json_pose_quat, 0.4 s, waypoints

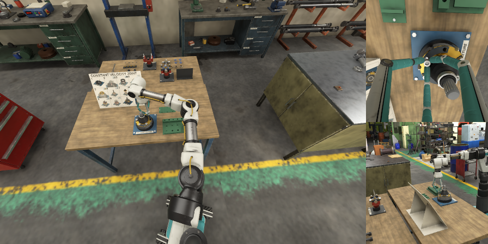R 498 -670 99, 3 3 -100, 15 99 4, 13, tips 0 -13 198, 11 7 199, -11 7 199. Base. Head -76 56. Camera 48 -82 988, 13 -54 -83, -97 -24 0
{"arm": {"position": [0.498, -0.670, 0.099], "rotation": [0.013, 0.077, 0.997, 0.017], "gripper": 0.013, "thumb": [0.000, -0.013, 0.198], "index": [0.011, 0.007, 0.199], "middle": [-0.011, 0.007, 0.199]}, "base": [0.000, 0.000, 0.000], "head": [-1.325, 0.977]}

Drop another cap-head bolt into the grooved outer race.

{"arm": {"position": [0.498, -0.670, 0.100], "gripper": 0.019, "thumb": [0.000, -0.016, 0.198], "index": [0.013, 0.008, 0.198], "middle": [-0.013, 0.007, 0.198]}}
